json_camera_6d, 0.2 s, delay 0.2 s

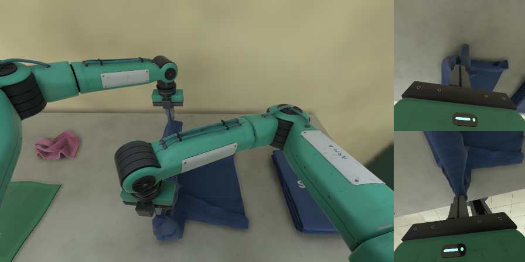R -107 208 467, 0 70 72, 100 7 -6, 2. L -107 -58 724, 0 70 72, 100 0 0, 3. Base. Head 0 46. Camera 1490, 0 -69 -72
{"right": {"position": [-0.107, 0.208, 0.467], "rotation": [0.093, -0.714, 0.694, 0.996, 0.070, -0.061], "gripper": 0.002}, "left": {"position": [-0.107, -0.058, 0.724], "rotation": [0.004, -0.717, 0.697, 1.000, 0.002, -0.003], "gripper": 0.003}, "base": [0.000, 0.000, 0.000], "head": [-0.002, 0.799]}

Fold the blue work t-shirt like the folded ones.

{"right": {"position": [-0.106, 0.208, 0.466], "rotation": [0.092, -0.714, 0.694, 0.996, 0.069, -0.061], "gripper": 0.000}, "left": {"position": [-0.107, -0.057, 0.724], "rotation": [0.003, -0.717, 0.697, 1.000, 0.002, -0.003], "gripper": 0.001}, "base": [0.000, 0.000, 0.000], "head": [-0.002, 0.799]}
